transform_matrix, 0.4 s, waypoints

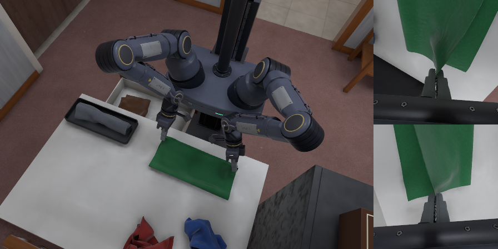R 344 -137 860, 48 0 -87, 87 -1 48, 2. L 363 201 860, 46 35 -82, -87 1 -49, 2. Base. Camera 800 98 1940, -45 -13 -88, -36 93 5
right matrix: 0.006 0.875 0.484 0.344 1.000 -0.009 0.003 -0.137 0.007 0.484 -0.875 0.860; gripper: 0.002
left matrix: 0.164 -0.873 0.460 0.363 -0.939 0.006 0.345 0.201 -0.304 -0.488 -0.818 0.860; gripper: 0.002
base: 0.000 0.000 0.000

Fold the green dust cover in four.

right matrix: 0.007 0.853 0.522 0.322 1.000 -0.010 0.003 -0.136 0.008 0.522 -0.853 0.836; gripper: 0.000
left matrix: 0.178 -0.849 0.497 0.342 -0.939 0.005 0.344 0.201 -0.295 -0.528 -0.796 0.836; gripper: 0.000
